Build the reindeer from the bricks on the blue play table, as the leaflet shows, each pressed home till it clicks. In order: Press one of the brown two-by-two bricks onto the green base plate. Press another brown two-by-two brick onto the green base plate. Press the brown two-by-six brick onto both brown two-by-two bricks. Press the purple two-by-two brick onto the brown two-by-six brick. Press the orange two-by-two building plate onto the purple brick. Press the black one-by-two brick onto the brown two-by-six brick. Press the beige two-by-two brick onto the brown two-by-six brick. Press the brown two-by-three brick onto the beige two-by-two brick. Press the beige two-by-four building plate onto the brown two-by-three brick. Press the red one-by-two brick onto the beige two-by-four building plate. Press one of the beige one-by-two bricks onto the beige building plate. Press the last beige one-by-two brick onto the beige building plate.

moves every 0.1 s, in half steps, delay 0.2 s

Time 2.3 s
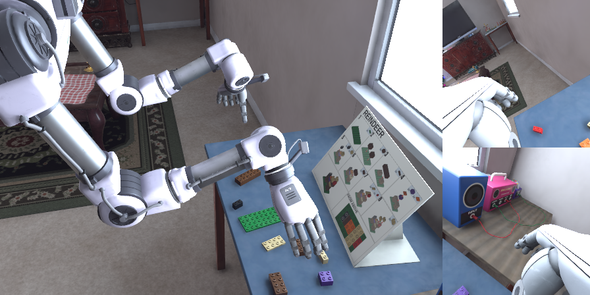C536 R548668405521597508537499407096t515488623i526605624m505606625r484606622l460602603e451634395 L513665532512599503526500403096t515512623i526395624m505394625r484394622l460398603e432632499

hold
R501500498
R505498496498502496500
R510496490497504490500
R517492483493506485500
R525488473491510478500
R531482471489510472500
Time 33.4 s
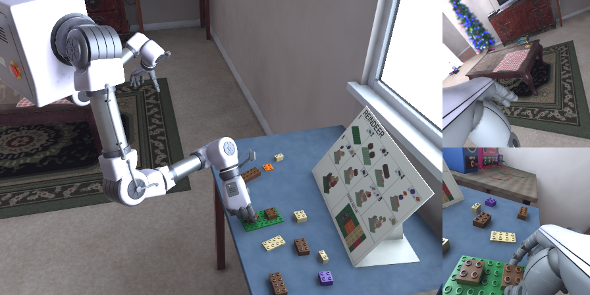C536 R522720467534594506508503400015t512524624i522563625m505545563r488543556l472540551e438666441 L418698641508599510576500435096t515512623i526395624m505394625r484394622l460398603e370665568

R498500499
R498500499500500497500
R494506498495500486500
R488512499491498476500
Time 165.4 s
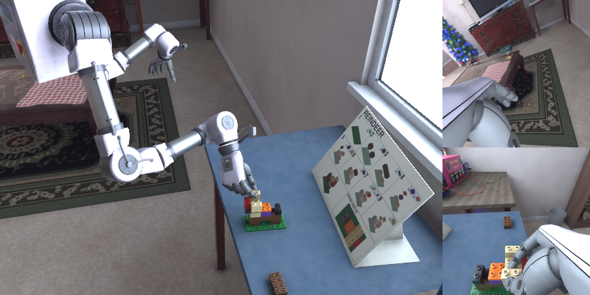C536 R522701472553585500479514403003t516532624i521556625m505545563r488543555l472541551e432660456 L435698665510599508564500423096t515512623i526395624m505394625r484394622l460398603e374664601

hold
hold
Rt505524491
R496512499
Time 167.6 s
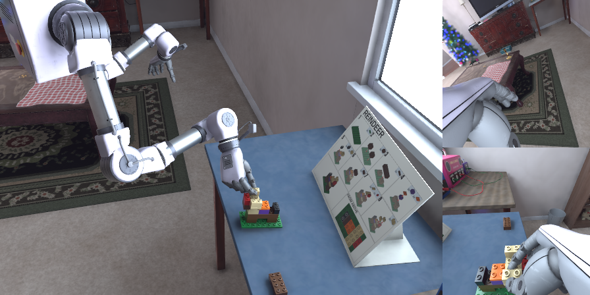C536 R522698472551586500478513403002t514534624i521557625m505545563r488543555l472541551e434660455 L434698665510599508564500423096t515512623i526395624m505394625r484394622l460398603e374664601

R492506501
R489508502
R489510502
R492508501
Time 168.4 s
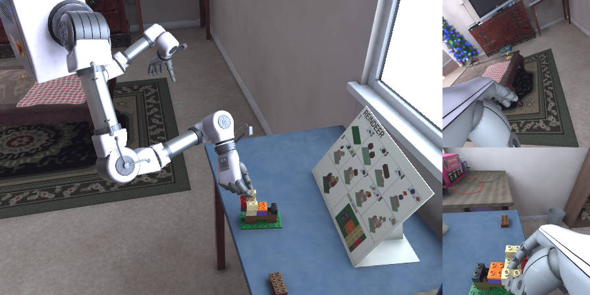C536 R519701473552586500478513403003t515533624i521557625m505545563r488543555l472541551e431661456 L434698665510599508564500423096t515512623i526395624m505394625r484394622l460398603e374664601

hold
R500502500500498500500t503512496i499489495
R500504500t499500500i500499500
R498502499500496500500t500499500i500501500
R500496500
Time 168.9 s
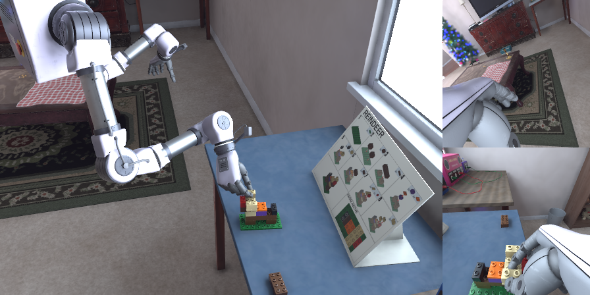C536 R519701473552586501480513403005t515532624i521558625m505545563r488543555l472541551e430661456 L434698665510599508564500423096t515512623i526395624m505394625r484394622l460398603e374664601

R500488500t501500500i500501500
R500478500t501500500i500501500
R500470500t501496500i501505500m500500501r500500501
R497468500t500492500i501509500m500499505r500498505l500498504
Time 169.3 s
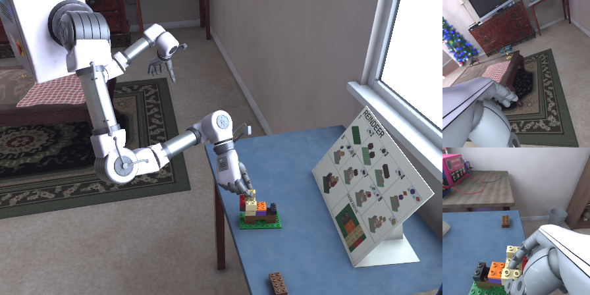C536 R519699473552586501481513403006t515531624i522559625m505545563r488543555l472541551e431660454 L434698665510599508564500423096t515512623i526395624m505394625r484394622l460398603e374664601

R481466506503498500500t500490500i501512500m500499506r500498507l500499504
R460466510507498498500t499489500i501512500m500500506r500498508l500499504
R437466515510496497500t500489500i501512500m500500506l500499504
R427468518512494497500t500488500i501512500m500500505r500499504l500499504
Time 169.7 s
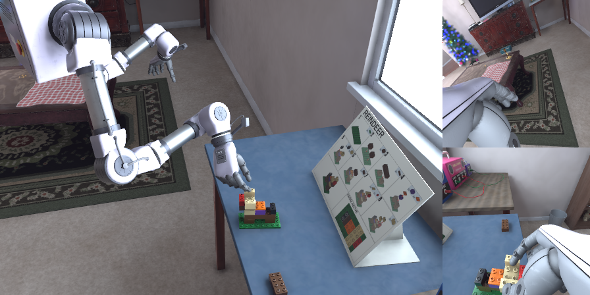C536 R515692474552585504482516403021t515521624i523571625m505544568r489541562l473539555e430657449 L434698665510599508564500423096t515512623i526395624m505394625r484394622l460398603e374664601

R433472517511496498500t500488500i501512500m500500504r500500502l500499504
R445476514510496497500t500490500i501510500l500499502
R463484510507498498500
R475490507506498499500
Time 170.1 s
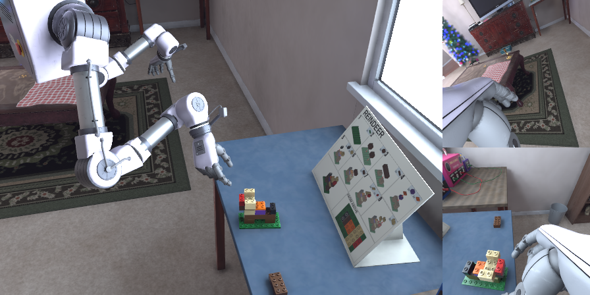C536 R500685478554583513486524404044t515506625i524587625m505544574r489540566l473538559e420655443 L434698665510599508564500423096t515512623i526395624m505394625r484394622l460398603e374664601

R488494503
hold
hold
hold
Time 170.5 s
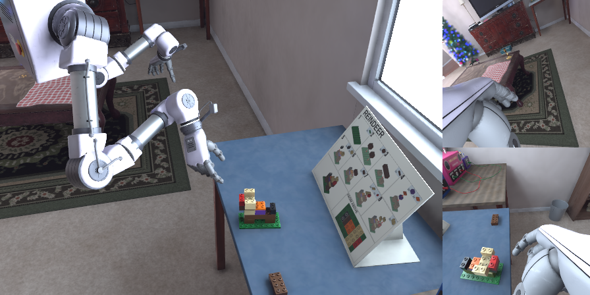C536 R497684479554583515486526404047t515504624i524588625m505544574r489540566l473537559e417654442 L434698665510599508564500423096t515512623i526395624m505394625r484394622l460398603e374664601

hold
hold
hold
hold
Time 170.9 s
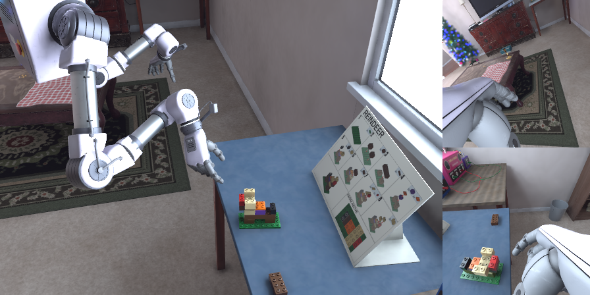C536 R497684479554583515486526404047t515504624i524588625m505544574r489540566l473537559e417654442 L434698665510599508564500423096t515512623i526395624m505394625r484394622l460398603e374664601

hold
hold
hold
hold
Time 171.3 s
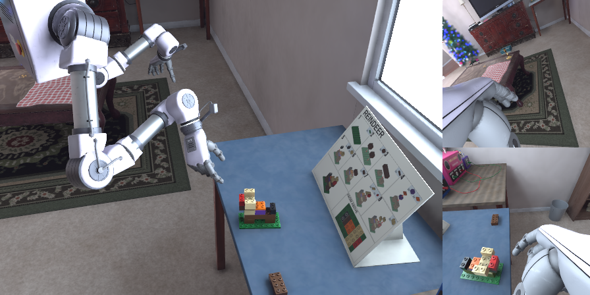C536 R497684479554583515486526404047t515504624i524588625m505544574r489540566l473537559e417654442 L434698665510599508564500423096t515512623i526395624m505394625r484394622l460398603e374664601

done
